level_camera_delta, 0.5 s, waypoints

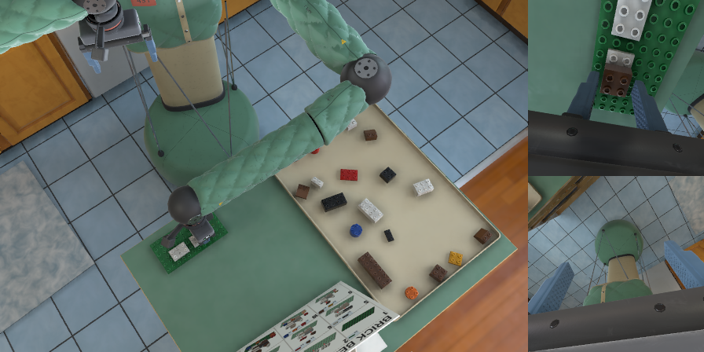R -318 886 659, 0 100 0, -97 0 -22, 110. L -204 1295 410, 0 100 0, -59 0 81, 41. Camera 1335, -3 91 40, 100 3 0

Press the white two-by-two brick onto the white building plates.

R500500501500500500500 L567468553500501500500
